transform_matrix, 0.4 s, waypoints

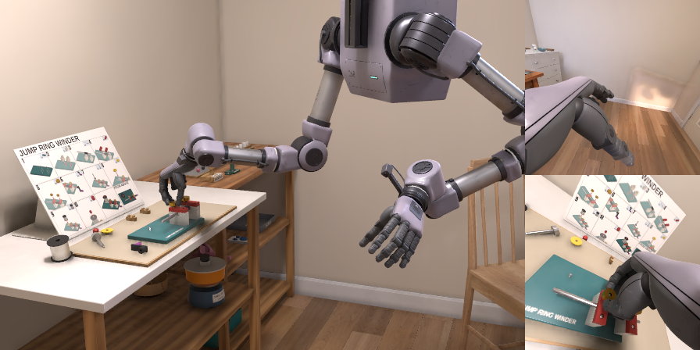R 518 -363 94, 0 1 -100, 63 -78 0, 16, tips 14 30 124, 22 62 125, 5 60 124, -12 42 56, -28 40 51. L 242 363 164, 72 -6 -69, -24 -95 -18, 96, tips 15 12 123, 26 -105 124, 5 -106 125, -16 -106 122, -40 -102 103. Base. Camera 823 1462 619, -30 -92 -24, -95 31 -2
right matrix: 0.775 0.632 0.004 0.518 0.632 -0.775 0.009 -0.363 0.008 -0.005 -1.000 0.094; gripper: 0.016; thumb: 0.014 0.030 0.124; index: 0.022 0.062 0.125; middle: 0.005 0.060 0.124; ring: -0.012 0.042 0.056; little: -0.028 0.040 0.051
left matrix: 0.647 -0.240 0.724 0.242 -0.292 -0.955 -0.055 0.363 0.704 -0.175 -0.688 0.164; gripper: 0.096; thumb: 0.015 0.012 0.123; index: 0.026 -0.105 0.124; middle: 0.005 -0.106 0.125; ring: -0.016 -0.106 0.122; little: -0.040 -0.102 0.103
base: 0.000 0.000 0.000

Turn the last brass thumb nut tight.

right matrix: 0.964 -0.266 -0.003 0.520 -0.266 -0.964 -0.004 -0.362 -0.002 0.004 -1.000 0.094; gripper: 0.002; thumb: 0.018 0.054 0.115; index: 0.021 0.049 0.120; middle: 0.005 0.049 0.120; little: -0.027 0.040 0.051
left matrix: 0.647 -0.241 0.723 0.243 -0.292 -0.955 -0.057 0.364 0.704 -0.174 -0.688 0.164
